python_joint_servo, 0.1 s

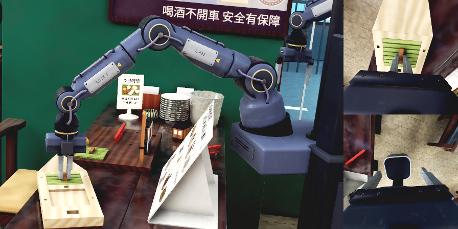R joints -26 20 2 113 -22 59 41, 367 -84 1059, 0 0 -100, 0 -100 0, 110. L joints 89 50 -2 60 3 50 -90, 56 761 823, 0 0 -100, 3 -100 0, 11. Torso joints 579. Base. Camera -1474 885 1433, 93 -26 -26, -25 -97 8
right.servo_j([-0.456, 0.357, 0.032, 1.966, -0.376, 1.022, 0.717])
right.gripper.move(0.110)
left.servo_j([1.560, 0.870, -0.041, 1.044, 0.048, 0.873, -1.573])
left.gripper.move(0.011)
torso.move(0.579)
base.move(0.000, 0.000, 0.000)

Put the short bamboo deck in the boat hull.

left.servo_j([1.560, 0.875, -0.043, 1.037, 0.047, 0.876, -1.571])
left.gripper.move(0.027)
